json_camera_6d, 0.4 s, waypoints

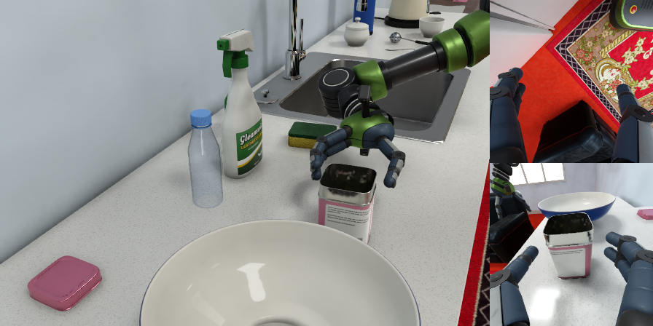R 165 15 737, -37 62 -69, -92 -16 35, 95, tips 0 -57 145, 12 55 146, -12 55 146. L 296 296 336, 4 87 49, 96 -17 23, 126, tips 0 75 145, 12 -74 147, -12 -74 147. Camera 470, -4 -87 -49
{"right": {"position": [0.165, 0.015, 0.737], "rotation": [-0.109, -0.768, -0.631, -0.923, -0.157, 0.350], "gripper": 0.095, "thumb": [0.000, -0.057, 0.145], "index": [0.012, 0.055, 0.146], "middle": [-0.012, 0.055, 0.146]}, "left": {"position": [0.296, 0.296, 0.336], "rotation": [-0.288, -0.457, 0.841, 0.957, -0.171, 0.235], "gripper": 0.126, "thumb": [0.000, 0.075, 0.145], "index": [0.012, -0.074, 0.147], "middle": [-0.012, -0.074, 0.147]}}

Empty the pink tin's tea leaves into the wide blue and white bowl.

{"right": {"position": [0.154, 0.060, 0.719], "rotation": [-0.110, -0.764, -0.636, -0.924, -0.158, 0.349], "gripper": 0.079, "thumb": [0.000, -0.049, 0.145], "index": [0.012, 0.046, 0.146], "middle": [-0.012, 0.045, 0.146]}, "left": {"position": [0.296, 0.297, 0.336], "rotation": [-0.288, -0.457, 0.841, 0.957, -0.171, 0.235], "gripper": 0.126, "thumb": [0.000, 0.075, 0.145], "index": [0.012, -0.074, 0.147], "middle": [-0.012, -0.074, 0.147]}}
